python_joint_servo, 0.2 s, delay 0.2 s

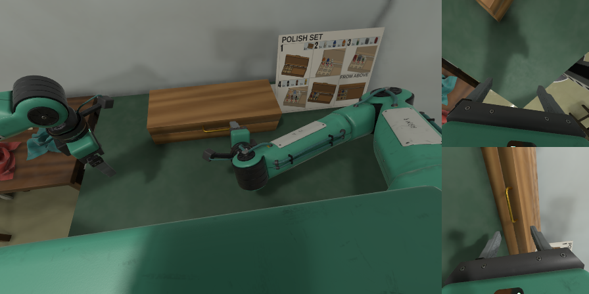R joints 68 34 -105 138 1 -103 13, 469 -100 915, 85 0 -53, 53 0 85, 65. L joints 81 66 -85 134 85 -90 8, 412 276 960, -1 0 -100, -86 -51 0, 99. Torso joints 638. Base. Head -8 58. Camera 123 -8 1414, 52 -7 -85, -14 -99 0
right.servo_j([1.180, 0.590, -1.838, 2.403, 0.014, -1.797, 0.220])
right.gripper.move(0.065)
left.servo_j([1.413, 1.155, -1.485, 2.331, 1.485, -1.576, 0.137])
left.gripper.move(0.099)
torso.move(0.638)
base.move(0.000, 0.000, 0.000)
head.move(-0.139, 1.011)

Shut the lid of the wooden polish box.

right.servo_j([1.266, 0.780, -1.662, 2.498, 0.429, -1.674, 0.120])
right.gripper.move(0.100)
left.servo_j([1.413, 1.153, -1.485, 2.331, 1.486, -1.576, 0.138])
left.gripper.move(0.110)
head.move(-0.141, 1.011)
